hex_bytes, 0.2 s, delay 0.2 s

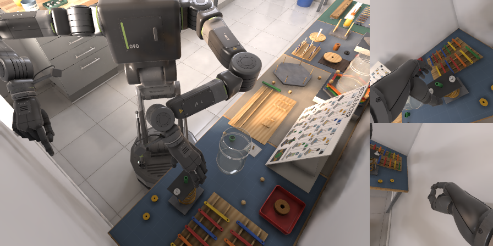R -433 581 388, 5 98 -17, 30 -17 -94, 0, tips 32 78 95, 29 110 122, 6 40 64, -10 37 59, -22 37 54. L -10 683 315, -1 100 -1, -77 0 64, 84, tips 15 3 125, 22 -98 126, 4 -95 125, -12 -83 121, -27 -91 109. Base. Camera 893, -1 79 61, 100 2 0

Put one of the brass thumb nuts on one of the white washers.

800800800800800800FFF8008008008008008008008008008008008008008008008008008008008008000008008008008008008008008008008017FB7E87F07DB758800800800
